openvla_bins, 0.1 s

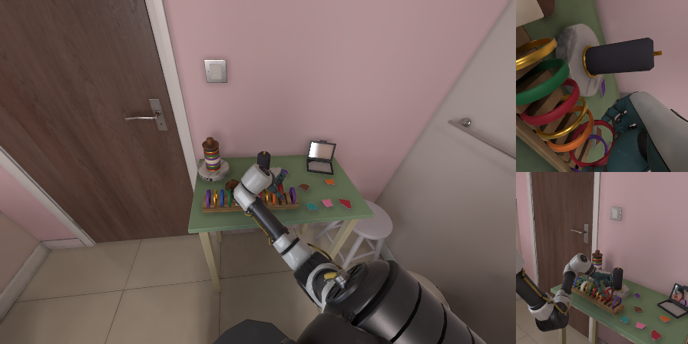R 89 71 787, 58 58 58, -9 -66 75, 42, tips 15 8 125, 15 86 125, 6 44 68, -10 40 60, -21 40 55. Head -41 38. Camera 650, 4 -75 -66

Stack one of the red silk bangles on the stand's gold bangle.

129 120 123 128 121 138 73 128 128 128 128 128 128 128 128 128 128 128 128 128 128 128 128 128
